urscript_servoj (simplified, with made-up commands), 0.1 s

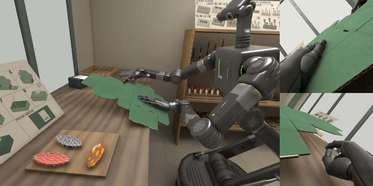R joints 59 25 -8 44 97 -70 -80, 695 -257 789, 36 53 -77, 43 63 64, 0, tips 33 78 95, 29 110 121, 6 40 64, -10 38 59, -22 37 55. L joints 51 18 -89 104 -46 -83 90, 512 -21 727, 76 -2 -65, -65 7 -76, 29, tips 55 -104 74, 26 -143 98, 4 -154 102, -18 -145 97, -40 -122 87. Torso joints 177. Base. Camera 506 849 1167, 6 -93 -35, -100 -8 4
right: servoj([1.0329, 0.4419, -0.1391, 0.7743, 1.6897, -1.2248, -1.3999])
right: rq_move(255)
right: set_thumb([0.033, 0.078, 0.095])
right: set_index([0.029, 0.110, 0.121])
right: set_middle([0.006, 0.040, 0.064])
right: set_ring([-0.010, 0.038, 0.059])
right: set_little([-0.022, 0.037, 0.055])
left: servoj([0.8816, 0.3177, -1.5572, 1.8123, -0.7953, -1.4477, 1.5761])
left: rq_move(178)
left: set_thumb([0.055, -0.104, 0.074])
left: set_index([0.026, -0.143, 0.098])
left: set_middle([0.004, -0.154, 0.102])
left: set_ring([-0.018, -0.145, 0.097])
left: set_little([-0.040, -0.122, 0.087])
set_torso([0.177])
set_base([0.000, 0.000, 0.0000])

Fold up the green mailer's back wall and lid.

right: servoj([1.0851, 0.3659, -0.1648, 0.6952, 1.6732, -1.2225, -1.4464])
right: set_thumb([0.033, 0.078, 0.094])
right: set_index([0.029, 0.110, 0.122])
right: set_middle([0.005, 0.040, 0.064])
right: set_little([-0.021, 0.037, 0.055])
left: servoj([0.8745, 0.3159, -1.5722, 1.7509, -0.8438, -1.4164, 1.6247])
left: rq_move(181)
left: set_thumb([0.054, -0.105, 0.074])
left: set_index([0.027, -0.143, 0.097])
left: set_middle([0.005, -0.153, 0.102])
left: set_ring([-0.018, -0.145, 0.098])
left: set_little([-0.040, -0.122, 0.086])
